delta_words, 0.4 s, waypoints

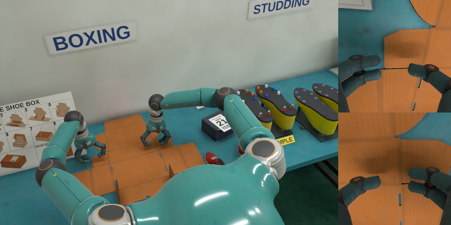R -120 927 1009, -12 99 -4, 95 12 30, 39, tips 0 -29 130, 12 27 131, -12 27 131. L -390 919 923, 13 99 4, 94 -13 30, 37, tips 0 28 129, 12 -27 131, -12 -27 131. Base. Camera 949, -3 59 80, 100 6 0

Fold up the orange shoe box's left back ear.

R left 1 down 24 away 1 tipaway 0 open 1t500500500i500500499m500500499 L right 2 down 28 away 1 tipaway 0 open 1t500500500i500500500m500500500 B500500500
